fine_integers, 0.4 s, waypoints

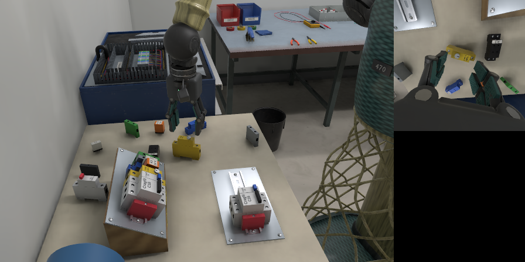R 684 -129 101, -1 0 -100, 83 -55 0, 61. Base. Camera 858 577 553, -23 -80 -55, -96 29 -2
68394,-12949,10075,-27688,-14834,141,6103,0,0,0

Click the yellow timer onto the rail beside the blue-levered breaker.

68416,-12879,6839,-27699,-14854,126,6099,15,0,-1
